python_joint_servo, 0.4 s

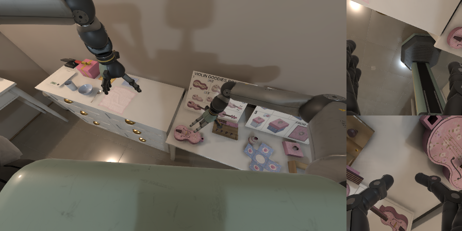R joints 70 41 -97 97 -68 -15 22, 487 -191 104, 2 7 -100, -51 86 5, 30, tips 0 -25 145, 23 101 130, 0 23 147, -23 103 129. L joints 130 44 -126 113 -74 23 -117, 494 263 394, 0 0 -100, 0 -100 0, 126, tips 0 76 145, 23 -74 147, 0 -74 147, -23 -74 147. Torso joints 867. Base. Camera 123 4 798, 51 3 -86, 6 -100 0
right.servo_j([1.229, 0.716, -1.688, 1.695, -1.183, -0.270, 0.388])
right.gripper.move(0.030)
right.move_thumb(0.000, -0.025, 0.145)
right.move_index(0.023, 0.101, 0.130)
right.move_middle(0.000, 0.023, 0.147)
right.move_ring(-0.023, 0.103, 0.129)
left.servo_j([2.271, 0.774, -2.201, 1.964, -1.287, 0.402, -2.050])
left.gripper.move(0.126)
left.move_thumb(0.000, 0.076, 0.145)
left.move_index(0.023, -0.074, 0.147)
left.move_middle(0.000, -0.074, 0.147)
left.move_ring(-0.023, -0.074, 0.147)
torso.move(0.867)
base.move(0.000, 0.000, 0.000)

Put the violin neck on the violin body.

right.servo_j([1.341, 0.757, -1.841, 1.497, -1.119, -0.123, -0.420])
right.move_index(0.023, 0.103, 0.129)
right.move_ring(-0.023, 0.102, 0.130)
left.servo_j([2.274, 0.774, -2.200, 1.964, -1.289, 0.404, -2.050])
torso.move(0.866)
